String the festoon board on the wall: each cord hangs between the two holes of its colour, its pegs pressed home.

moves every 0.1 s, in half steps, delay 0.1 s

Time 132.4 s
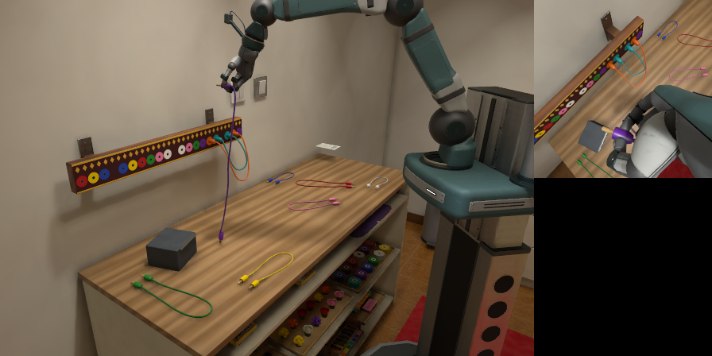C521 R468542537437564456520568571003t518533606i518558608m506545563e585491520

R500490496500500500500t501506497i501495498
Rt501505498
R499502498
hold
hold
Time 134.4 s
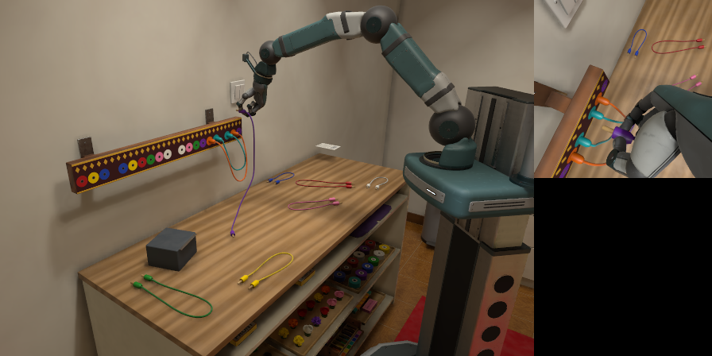C521 R480580600427566482547568557003t518534606i518558608m506545562e577503544

R519592568500510500500
R484582550
R466558537
R467530530
R481510519
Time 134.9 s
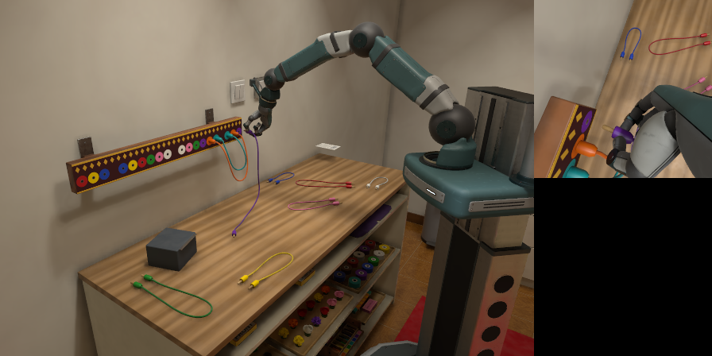C521 R480599614427566486551567554002t519534606i518558608m506545562e571514553

Rt502521487i504480487
Rt502519488i504482488
Rt501515491i503485491m500500499
Rt501511494i502489494
hold
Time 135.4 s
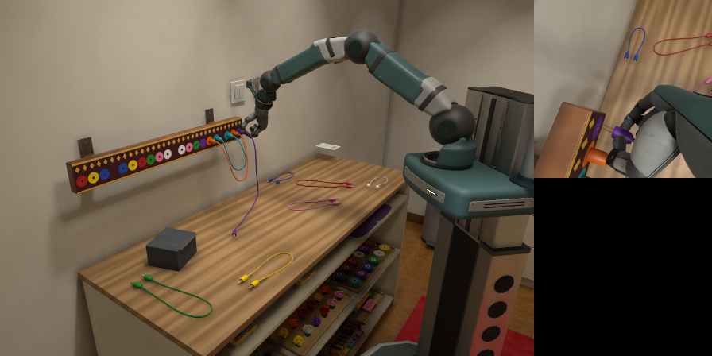C521 R478600616426566486551567554002t518534606i519558608m506545562e569517554

Rt501511494
R499502498503498501500
R496504498505494504500
R494504499505494504500
R494504501
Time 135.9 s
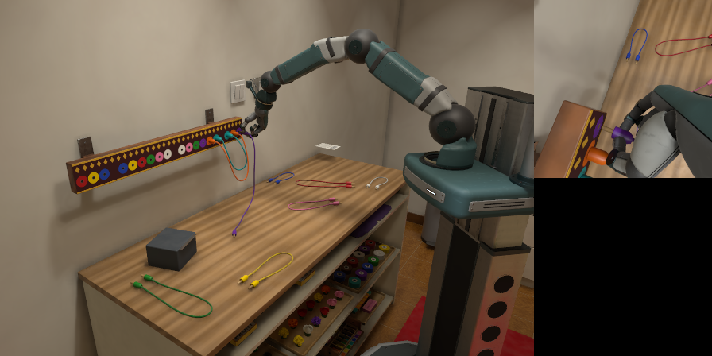C521 R477600616426566486549567556003t518534606i519558608m506545562e570517554

R493502504
R494502506500500500500
R496502505
hold
R498500501
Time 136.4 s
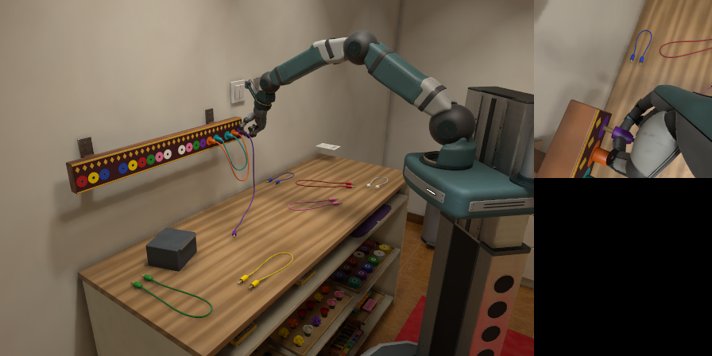C521 R476600617426565486548567557003t518534606i519558608m506545562e569518554

R500500500
hold
Rm500500501
hold
hold
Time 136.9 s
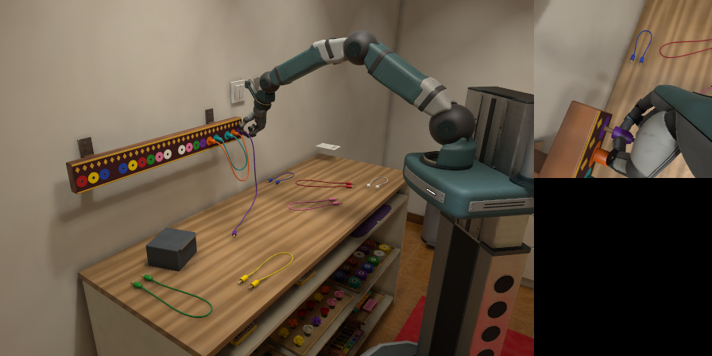C521 R476600617426565486548567557003t518534606i519558608m506545562e569518554

hold
hold
Rt501512494i502488494
Ri502488493
R501500502t501513493
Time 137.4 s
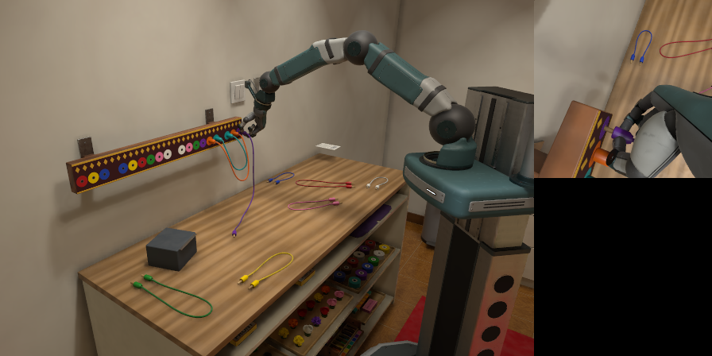C521 R476600617426565486548567557003t518534606i518558608m506545562e569518554

hold
R498500504
R496498505
R493500507t501514492i503486492
R491500508t502517490i504484490
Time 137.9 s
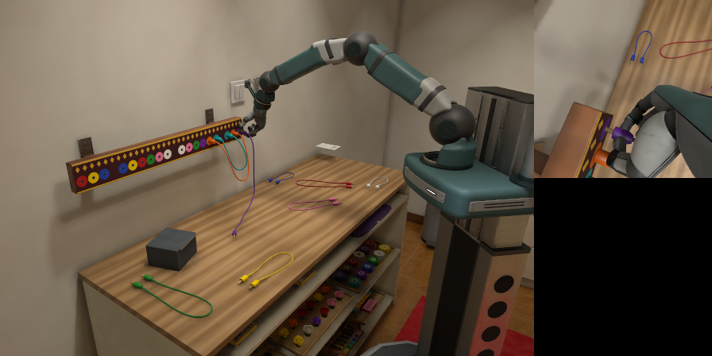C521 R475600617426565486548567557003t518534606i518558608m506545562e569519555

R487500510t502519489i504482488
R489500509t503521487i505479486
R489500509t503524485i505477484
R486500511t504526482i506476481
hold
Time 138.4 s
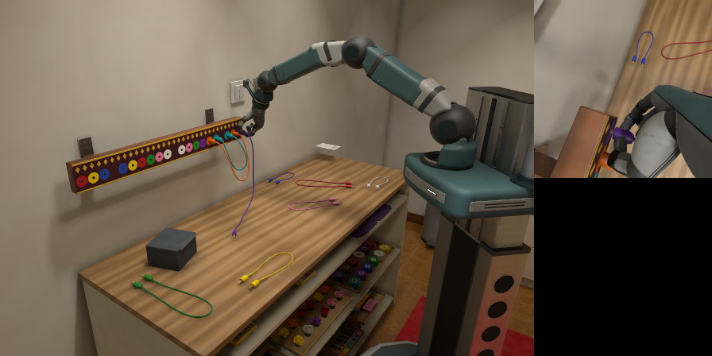C521 R474600619426566486548567557003t517534606i518559608m506545562e567521556

R490500506
hold
hold
Rt505524484i506476483
R497500502t503513493i503487493
R500500500t500499500i500499500
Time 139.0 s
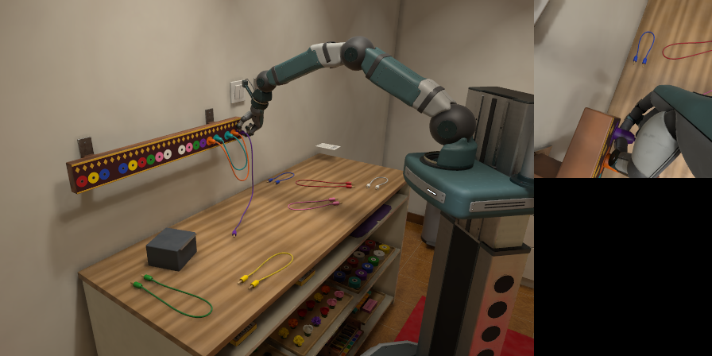C521 R473600619426565486548567557002t516535606i518559608m506545562e567522556

Rt499498500i499502500
Rt499496500i497504499
R501502497t499490500i498510499m500499503
Rt500491500i498510498m500498507
R502502499t501496500i499505499m500498507
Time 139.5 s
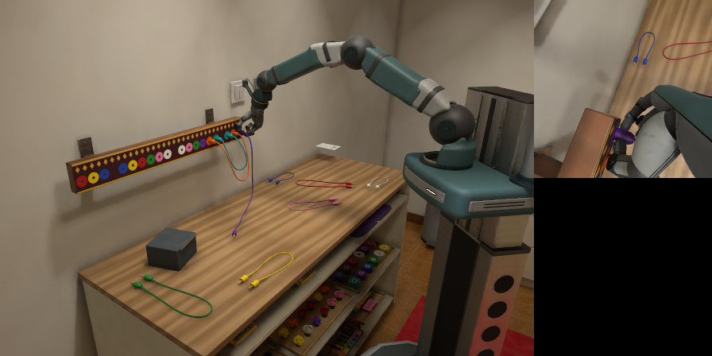C521 R473600619425565486548567557010t516529607i518564608m506545563e567522556

Rm500499507
Rm500500505
Ri500499500
R504500500m500501502
R522490498500502500500
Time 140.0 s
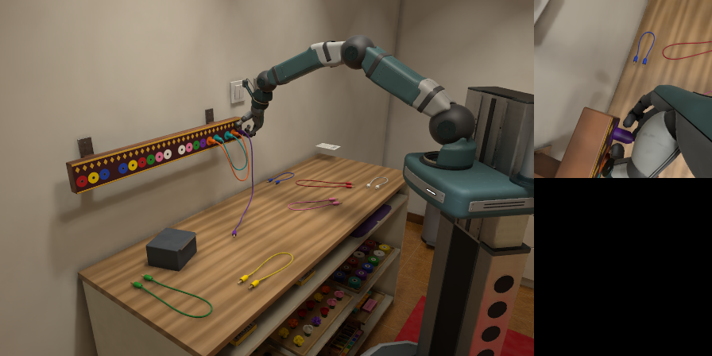C521 R473600619426565486548567557016t517525607i517569607m506543573e567521556

R540476496500504500500
R560466494502502499500
R572466487504496500500
R581488460512478497500
R584514430520460495500
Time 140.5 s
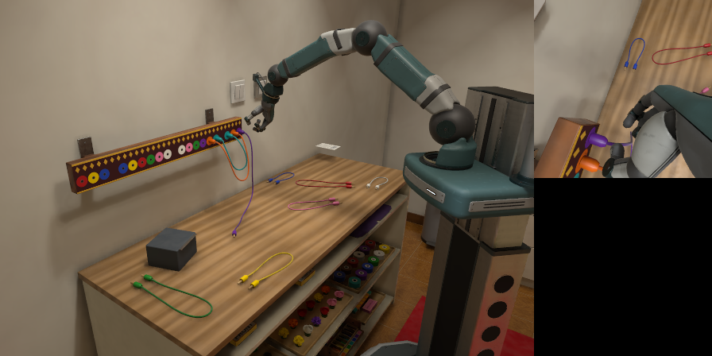C521 R485593618425565488548566558016t517525607i517569607m506544574e576509552

R570536412524448493500
R554552408525444491500
R539562410527442490500
R526564413527442490500
R515562418527442490500
